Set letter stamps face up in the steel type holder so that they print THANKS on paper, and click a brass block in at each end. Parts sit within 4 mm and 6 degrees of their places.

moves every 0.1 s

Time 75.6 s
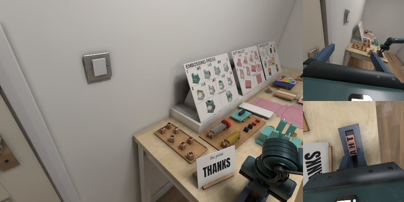C529 R582624319518597515563500423021e629556265 L412556299565509576576502435110e398612219

R500500501500500500515
R500500501500500500509
R500500500
hold
hold
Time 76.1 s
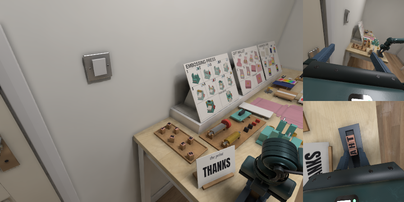C529 R581624319518597515563500423030e629556265 L412555299565509576576502435110e398612219

R501492500
R500482501500498499500
R498469504501492498500
R496461507503486497510
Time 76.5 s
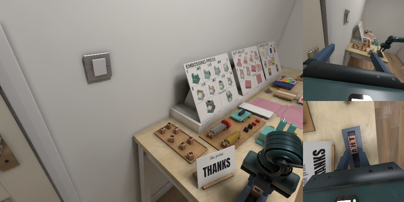C529 R581616320519597517567500426030e629554264 L412555299565509576576502435110e398612219

R493460512504483497500
R490464518504482497500
R485471525503482497500
R481479530504482497500
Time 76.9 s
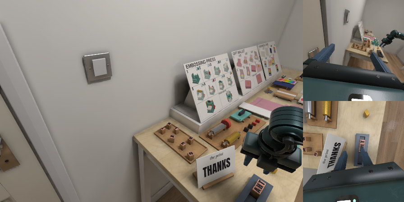C529 R577600328517594528585500447040e628555269 L412555299565509576576502435110e398612219

R478488534505483498500
R477494536505483498500
R476499536505482498500
R476502536505482499500
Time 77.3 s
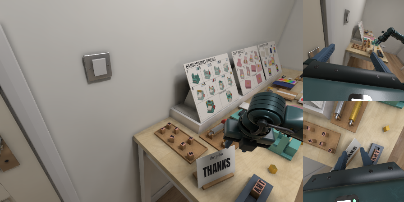C529 R567597343512592538596500471040e621564281 L412556299565509576576502435110e398612219

R476503536505482499500
R476504536505482499500
R475504536506482500500
R475504536506482501500e485506516
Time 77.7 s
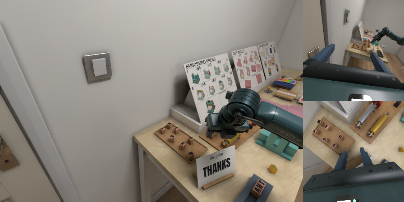C529 R556598359501589547600500498040e614569290 L412556299565509576576502435110e398612219

R475503535505483501500e485504516
R476503535505483501500
R475504535506482501500
R475504535506482502500
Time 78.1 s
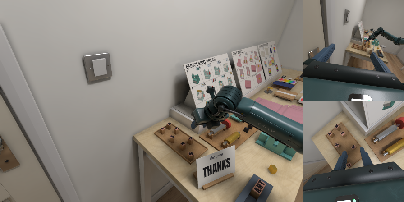C529 R545600374487585551597500525040e606572297 L412556299565509576576502435110e398612219

R475504535505482502500
R475504534505482502500
R475505534505482503500
R476507533505483504500
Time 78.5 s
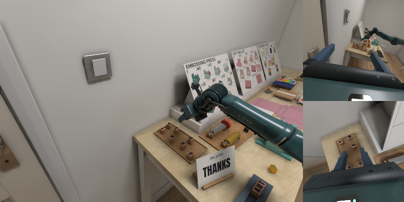C529 R534602390470581551586500551040e597574304 L412556299565509576576502435110e398612219

R476511532505483504500
R477515530504482503500
R481521526504483504500
R485527519504484504500
